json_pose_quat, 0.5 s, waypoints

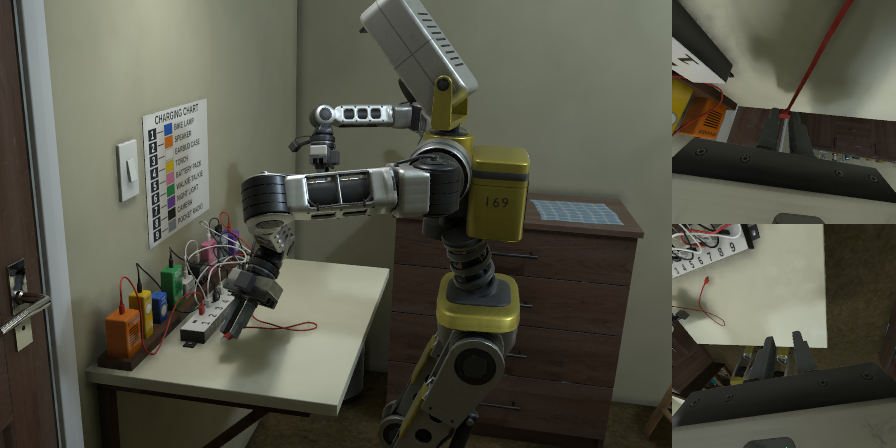R 376 -313 211, -10 34 -93, 0 -94 -35, 25. L 432 238 58, 26 66 -70, -93 36 -2, 15. Base. Camera -22 1434 672, 19 -94 -29, -98 -21 3
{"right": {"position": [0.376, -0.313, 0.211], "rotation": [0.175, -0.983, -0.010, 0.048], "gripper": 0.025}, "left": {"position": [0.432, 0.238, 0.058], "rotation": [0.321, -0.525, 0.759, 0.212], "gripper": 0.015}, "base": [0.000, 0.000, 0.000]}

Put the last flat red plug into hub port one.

{"left": {"position": [0.423, 0.220, 0.165], "rotation": [0.177, -0.744, 0.612, 0.202], "gripper": 0.000}}
